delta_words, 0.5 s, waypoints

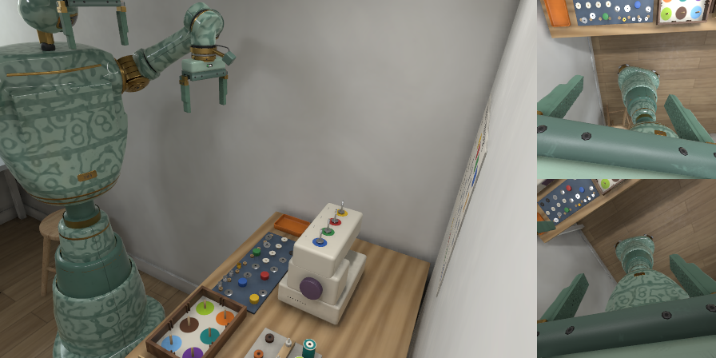R -385 135 905, 4 100 -4, -71 0 -71, 110. L -162 302 1008, 0 100 -1, -70 0 -71, 110. Base. Camera 847, 2 46 89, 100 -4 0

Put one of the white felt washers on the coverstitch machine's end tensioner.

R right 1 near 2 L right 0 tipaway 0 B548486519
